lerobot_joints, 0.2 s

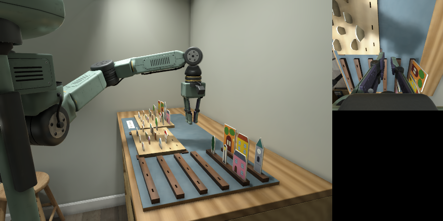R joints -21 107 81 91 72 99 62, 694 -236 145, 0 1 -100, 71 -71 -1, 16. Torso joints 618. Base. Camera -54 -545 369, 84 49 -23, 50 -87 -1
{"j1.pos": -21.2, "j2.pos": 107.4, "j3.pos": 81.1, "j4.pos": 91.2, "j5.pos": 72.1, "j6.pos": 98.6, "j7.pos": 62.2, "grip.pos": 13, "t1.pos": 617.8, "forward.pos": 0.0, "left.pos": 0.0, "turn_left.pos": 0.0}

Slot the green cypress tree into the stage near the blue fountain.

{"j1.pos": -14.0, "j2.pos": 108.0, "j3.pos": 82.4, "j4.pos": 88.0, "j5.pos": 72.0, "j6.pos": 98.0, "j7.pos": 58.4, "grip.pos": 13, "t1.pos": 617.8, "forward.pos": 0.0, "left.pos": 0.0, "turn_left.pos": 0.0}
